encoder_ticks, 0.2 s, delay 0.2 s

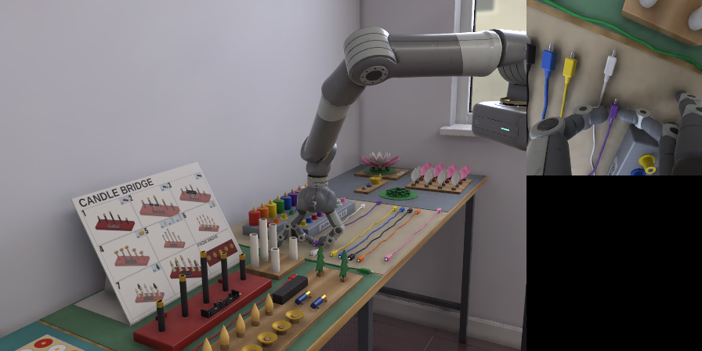R joints -8 84 -49 98 -74 -56 130, 514 -277 8, 4 -2 -100, 92 -40 4, 14, tips 0 -21 158, 30 106 170, 0 16 160, -30 106 171. Torso joints 918. Base. Camera 798 1182 570, -9 -97 -23, -99 10 -4
1962,2998,1486,3160,1206,1410,3523,14,0,-21,158,30,106,170,0,16,160,-30,106,171,918,0,0,2048

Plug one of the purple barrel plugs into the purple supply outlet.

1968,3005,1487,3149,1198,1406,3532,5,0,-15,158,30,124,157,0,12,160,-30,125,157,917,0,0,2048
